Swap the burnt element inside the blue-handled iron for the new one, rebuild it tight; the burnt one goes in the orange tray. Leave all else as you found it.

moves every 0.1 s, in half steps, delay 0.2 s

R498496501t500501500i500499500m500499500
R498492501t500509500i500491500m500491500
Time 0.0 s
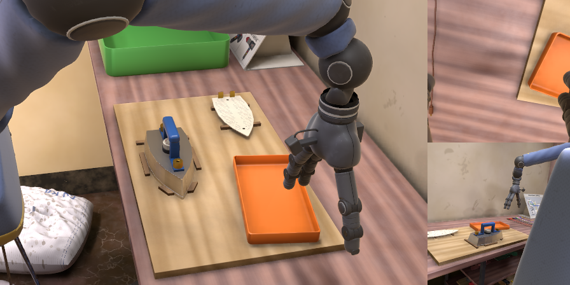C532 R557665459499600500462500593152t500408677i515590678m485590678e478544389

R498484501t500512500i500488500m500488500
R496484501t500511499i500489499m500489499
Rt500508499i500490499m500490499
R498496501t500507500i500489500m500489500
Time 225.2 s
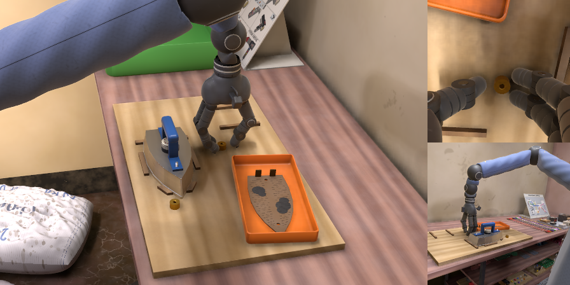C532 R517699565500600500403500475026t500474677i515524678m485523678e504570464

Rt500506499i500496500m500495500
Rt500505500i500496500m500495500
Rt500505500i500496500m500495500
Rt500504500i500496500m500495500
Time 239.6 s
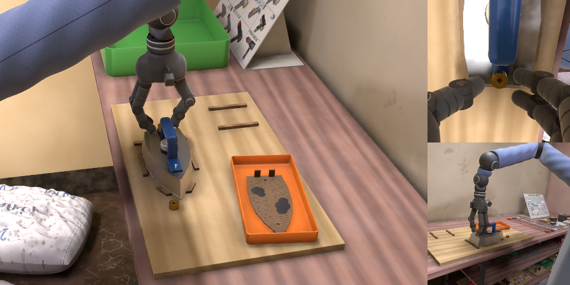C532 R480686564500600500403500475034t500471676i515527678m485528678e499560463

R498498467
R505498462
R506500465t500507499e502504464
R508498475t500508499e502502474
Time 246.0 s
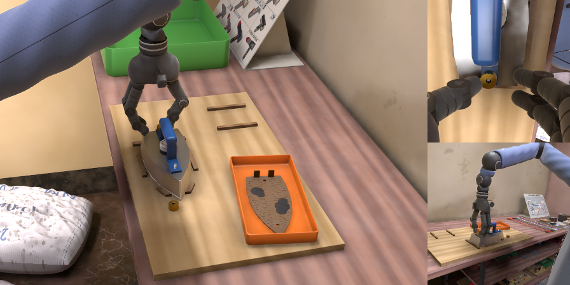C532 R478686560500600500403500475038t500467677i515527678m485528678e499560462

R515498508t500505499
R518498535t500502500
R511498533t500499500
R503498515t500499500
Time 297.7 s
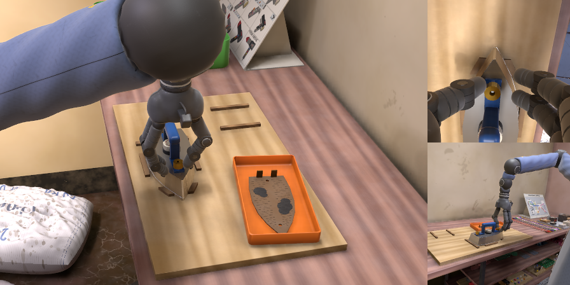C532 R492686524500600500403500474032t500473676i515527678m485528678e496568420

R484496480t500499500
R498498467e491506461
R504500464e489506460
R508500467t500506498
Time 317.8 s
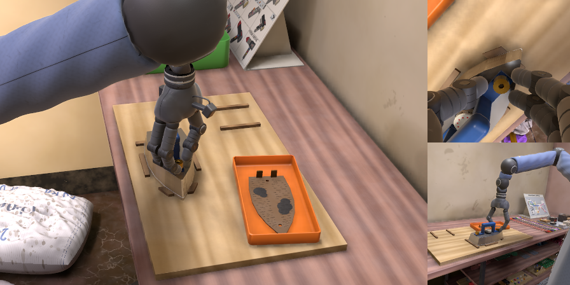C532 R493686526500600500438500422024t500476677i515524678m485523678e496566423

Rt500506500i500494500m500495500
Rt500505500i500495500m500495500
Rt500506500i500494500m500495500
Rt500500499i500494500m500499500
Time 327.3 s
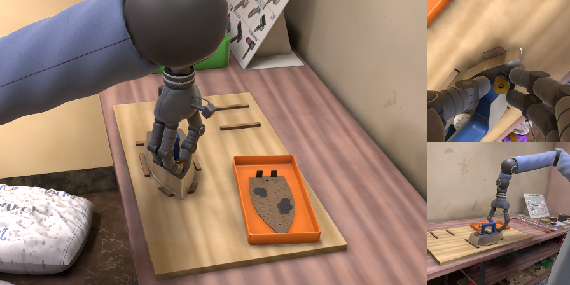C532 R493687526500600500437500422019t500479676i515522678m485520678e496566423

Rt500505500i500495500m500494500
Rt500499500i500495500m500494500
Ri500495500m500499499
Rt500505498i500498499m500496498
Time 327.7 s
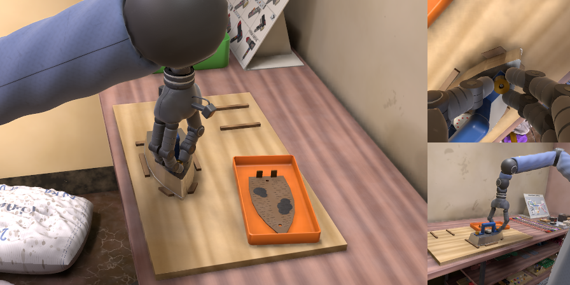C532 R493686526500600500437500422011t500482677i515516678m485514679e496566423

Rt500514495i500493497m500491496
Rt500521491i500488494m500485494
R498496501500502500500t500516493i500490496m500488495
R498496500500516500500
R498496500500530500500t500517493i500489496m500487495
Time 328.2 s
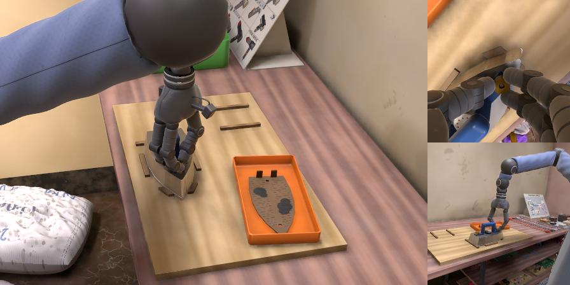C532 R493687526500600500437500422007t500484676i515515678m485513678e496566423

R498496500500526500500t500519492i500487495m500485494
Rt500521490i500486494m500483493
Rm500482492
hold
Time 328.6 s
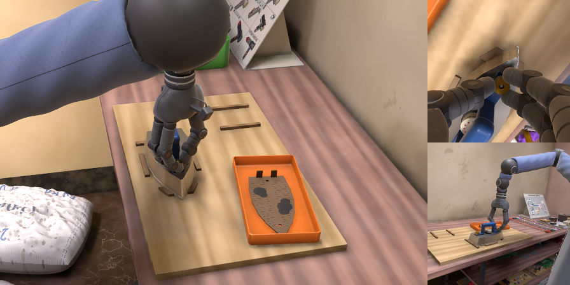C532 R493687526500600500426500432007t500484676i515514678m485514678e497567422

R496496501500504500500
R498496501500518500500e499500498
R498496501500530500500
R496496501500524500500
hold
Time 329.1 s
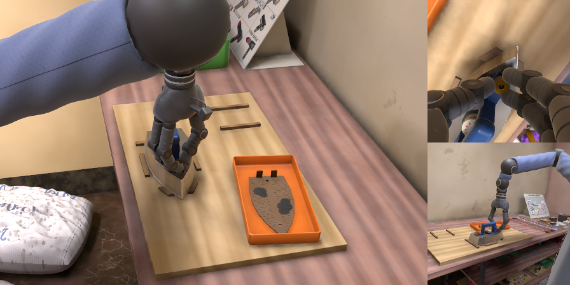C532 R493687526500600500421499439006t500485676i515513677m485515678e497567423

hold
R496496501500518500500
R498496501500534500500
R498496501500528500500i500490496m500481492
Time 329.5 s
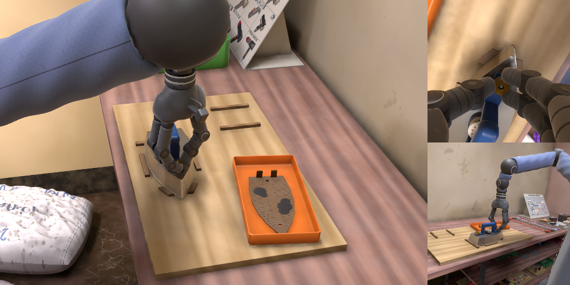C532 R493687526500600499416499445006t500485676i515512677m485515678e497567423

hold
hold
Rt500515494i500492497m500485494
R496496501500502498500t500505498i500497499m500495498
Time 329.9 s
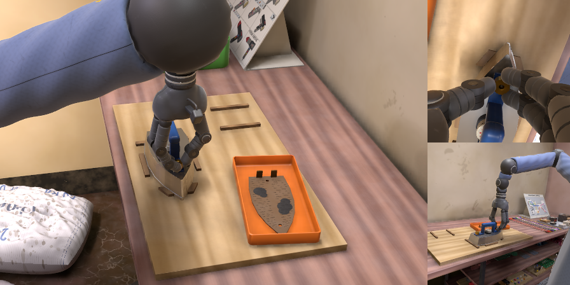C532 R493687526499600499409499459006t500485676i515512677m485515679e497568423

Rt500499500i500501500m500501500
R496494501500500500500t500498500i500502500m500502500
R498482501t500497500i500503500m500504500
R498466501t500497500i500504500m500504500e488486489
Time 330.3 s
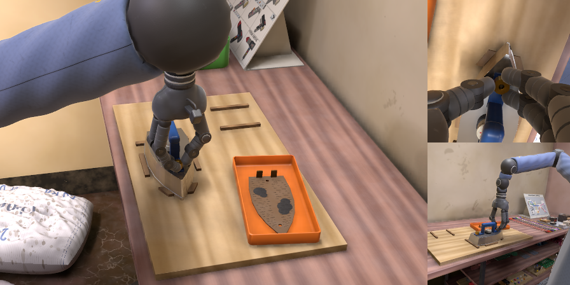C532 R493687526500600499409500459008t500483677i515513677m485516679e497568422

R498444501t500489499i500513500m500512499e481474485
R496426501t500482500i500520501m500517500e473462483
R496416501t500485500m500515500e458438488
R498414501m500509500e449430490
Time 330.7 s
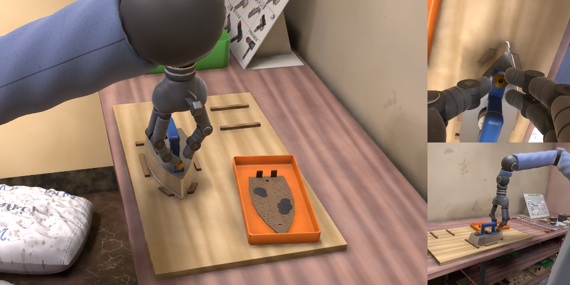C532 R493680526499600500409499459019t500478677i515518677m485521679e495564421

R498414501e458446488
R498420500500500500500e468466486
R498440500e478478489
R498460501
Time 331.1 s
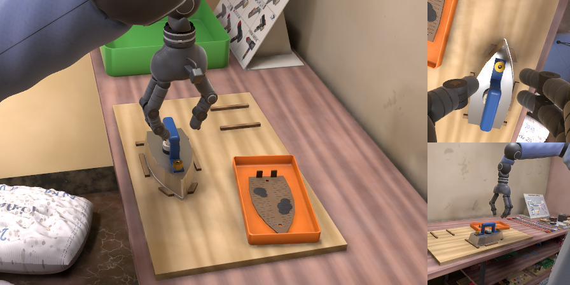C532 R493661526500600500409500459049t500463677i515535678m485535678e484550418

R498480501
R498492501
hold
hold
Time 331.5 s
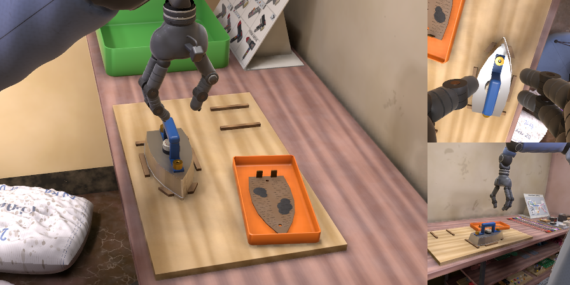C532 R493654525500600500409500459049t500463677i515535678m485536678e482547418

hold
hold
hold
hold
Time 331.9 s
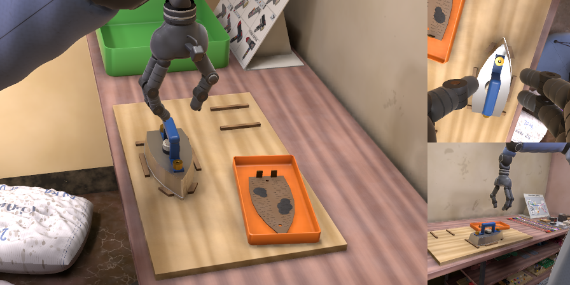C532 R493654525499600500409499459049t500463677i515535678m485536678e482547418

hold
hold
hold
hold
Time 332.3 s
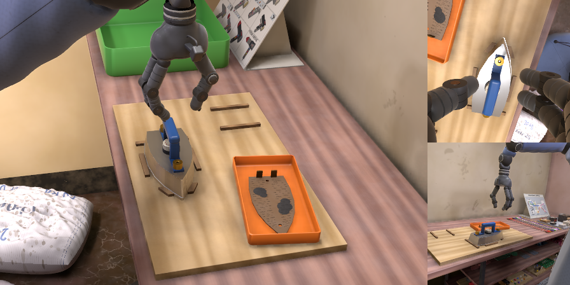C532 R493654525499600500409499459049t500463677i515535678m485536678e482547418

done
